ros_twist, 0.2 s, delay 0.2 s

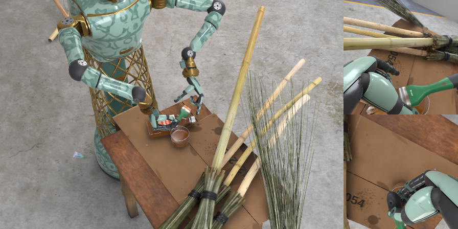R 485 5 170, 30 84 -46, -11 -45 -89, 9, tips 13 27 105, 18 48 105, 4 50 105. L 424 99 150, 30 -79 -54, -74 -55 39, 58, tips 12 9 104, 12 -87 104, 5 -37 61. Camera 1531 -519 1589, -58 29 -76, 50 87 -5

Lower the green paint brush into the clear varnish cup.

right_twist: {linear: {x: 0.003, y: -0.001, z: 0.076}, angular: {x: -0.43, y: -0.58, z: 0.19}}
right_gripper: {position: 0.000}
right_thumb: {thumb_x: 0.000, thumb_y: 0.000, thumb_z: 0.000}
right_index: {index_x: 0.000, index_y: 0.000, index_z: 0.000}
right_middle: {middle_x: 0.000, middle_y: 0.000, middle_z: 0.000}
left_twist: {linear: {x: 0.004, y: -0.020, z: -0.018}, angular: {x: 0.29, y: -0.09, z: 0.31}}
left_gripper: {position: 0.061}
left_thumb: {thumb_x: 0.000, thumb_y: 0.000, thumb_z: 0.000}
left_index: {index_x: 0.000, index_y: 0.000, index_z: 0.000}
left_middle: {middle_x: 0.000, middle_y: 0.000, middle_z: 0.000}
